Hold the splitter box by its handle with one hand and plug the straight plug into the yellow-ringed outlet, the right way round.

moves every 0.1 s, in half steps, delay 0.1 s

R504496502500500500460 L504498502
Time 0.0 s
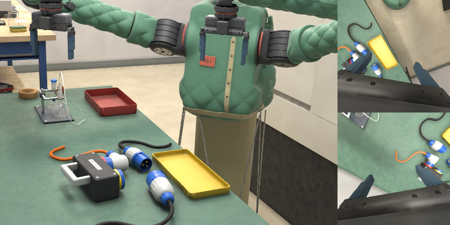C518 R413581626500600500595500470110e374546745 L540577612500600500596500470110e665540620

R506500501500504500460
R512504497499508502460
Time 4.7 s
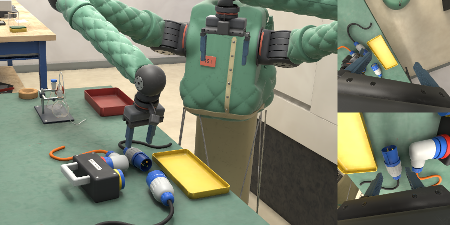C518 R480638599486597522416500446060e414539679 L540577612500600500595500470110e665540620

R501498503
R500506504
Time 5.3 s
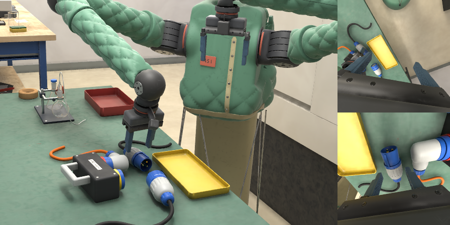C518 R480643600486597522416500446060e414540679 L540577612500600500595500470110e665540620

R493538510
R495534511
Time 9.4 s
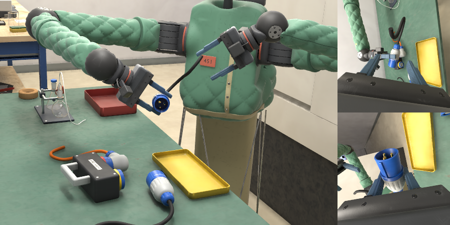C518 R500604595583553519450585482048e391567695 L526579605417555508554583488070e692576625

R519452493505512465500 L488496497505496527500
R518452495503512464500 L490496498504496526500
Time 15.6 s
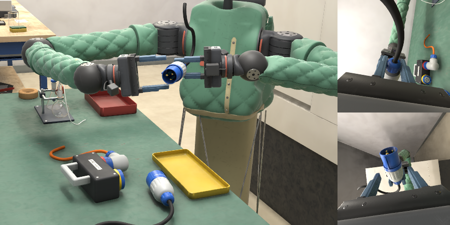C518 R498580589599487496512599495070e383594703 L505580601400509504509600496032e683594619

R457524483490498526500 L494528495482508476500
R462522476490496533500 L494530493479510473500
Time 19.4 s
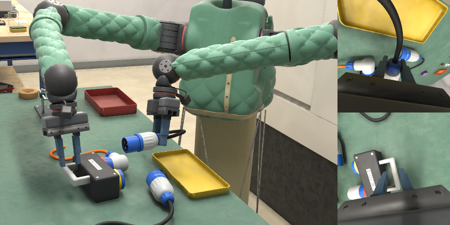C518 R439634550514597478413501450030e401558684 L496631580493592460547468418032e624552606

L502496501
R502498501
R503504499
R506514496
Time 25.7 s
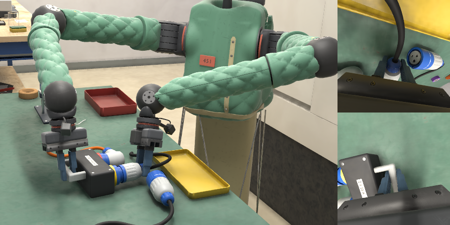C518 R437646553512597478413500450016e399562685 L484652572492591460547468418033e611565603

L471492487
L473492488
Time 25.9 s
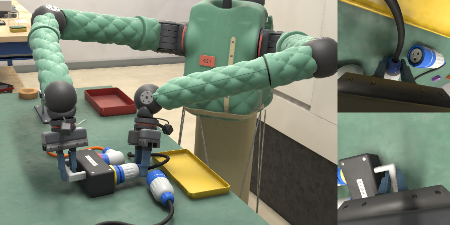C518 R437646553512597478413500450016e399562685 L483652572492591460547468418032e609566603

L476492491
hold
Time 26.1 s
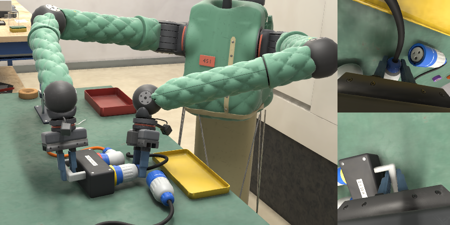C518 R437646553512597478413500451016e399562685 L482652571492591460546468417032e609566603

hold
R535506509 L479492493
R531504510 L481492494
R527502508502494496500 L486492496
R522500505502496496500 L492494499498500505500
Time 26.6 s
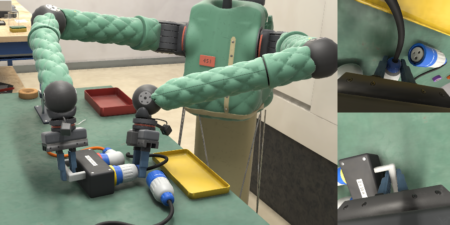C518 R437646553512597478413499450016e399562685 L482652571492591460546468417032e608566603

R515498505501496498500 L497494501498500504500
R507498503501498498500 L501496503e489508500
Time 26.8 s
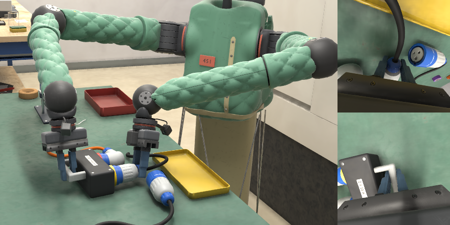C518 R437646553512597478413500450016e399562685 L482652571492591460547468418032e609566603

R504496502500500500500 L505496504499500502500
R500494500 L506498505
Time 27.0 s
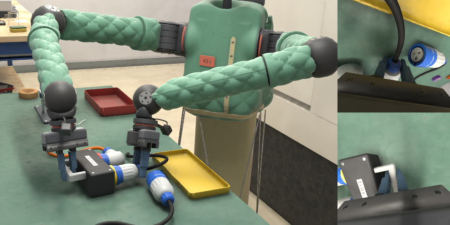C518 R437646553513597478413500450016e399562685 L483652571492591460547468418032e609565603

L507498503
R497494501 L507498503
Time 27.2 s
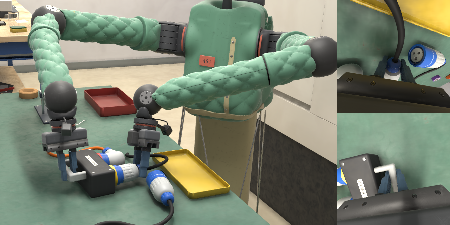C518 R438646553513597478414500450016e399562685 L483652571492591459547468418032e609565603

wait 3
L505498502
R499494502
R501494503500500500514 L505496502500500500515
hold
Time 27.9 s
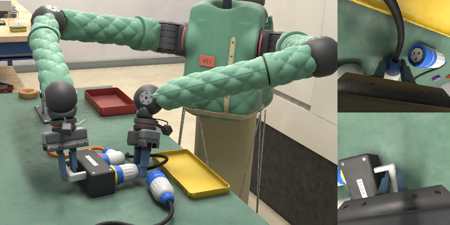C518 R438646553513597478413500450016e399562685 L483652571491591459547468418032e609565603

hold
hold
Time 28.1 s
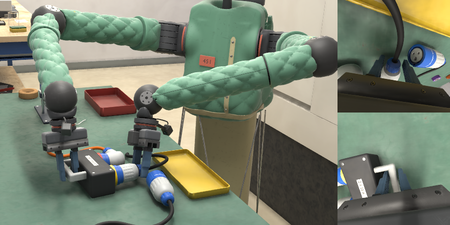C518 R437646553513597478413500450030e399562685 L483652571492591459547468418047e609565603

hold
R501490503 L502490505
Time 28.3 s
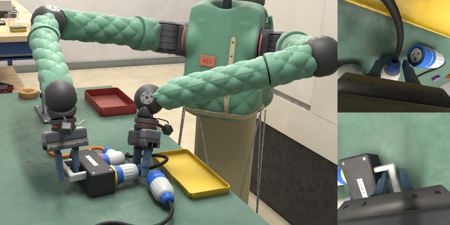C518 R437646553513597478413500450030e399562686 L483652571492591459547468418047e609565603

R499478506 L502480510
R498460510e507492494 L506462516
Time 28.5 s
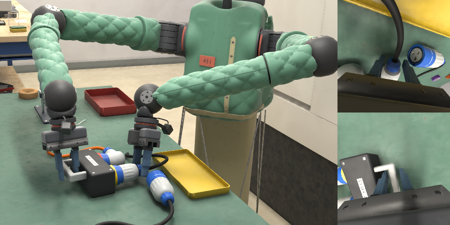C518 R437645553513597478413500450030e399562686 L483651572492591459547468418047e609565603

R497444512 L506448520
R499432513 L507436519
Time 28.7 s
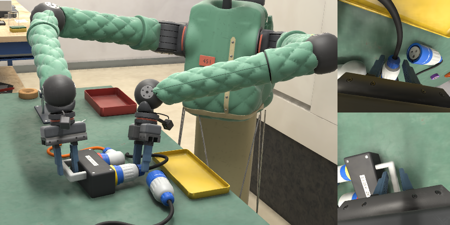C518 R436641554513597478413500450030e398560687 L483646574492591459547468418047e610563603

R500430511 L505432513
R500424504 L503426508
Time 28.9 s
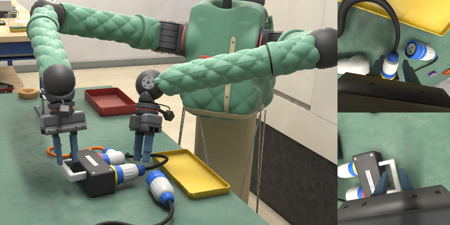C518 R436634555513597478413500450030e398557689 L484640576491591459547468418047e611559604

R502428501 L503428503
R502442501 L504442502
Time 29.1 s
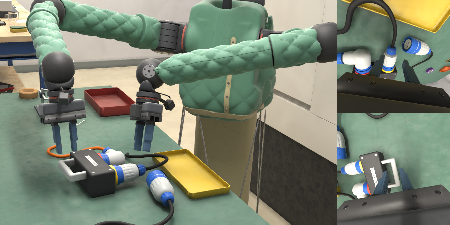C518 R436626555513597478413500450030e397554690 L484632576491591459547468418047e612555605

R504460502e516492485 L502460501
R504478502 L502480501
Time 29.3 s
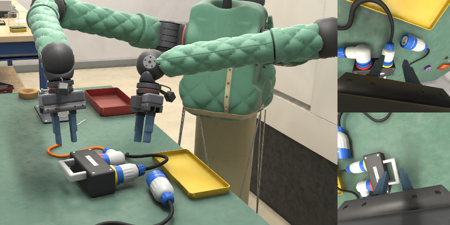C518 R436621555513597478413500450030e398552691 L484627576491591459547468418047e613552606

hold
hold
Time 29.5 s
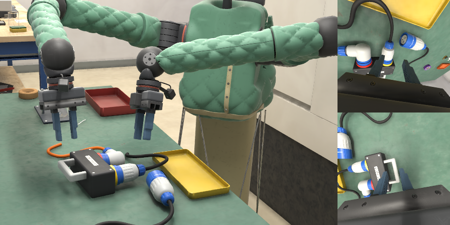C518 R436619555513597478413500450030e398550691 L484625576492591460547468418047e613551606

hold
hold
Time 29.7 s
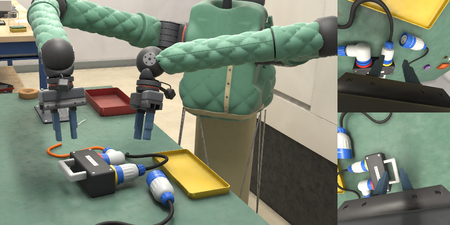C518 R436619555513597478413500450030e398550691 L484625576492591460547468418047e613551606

hold
hold
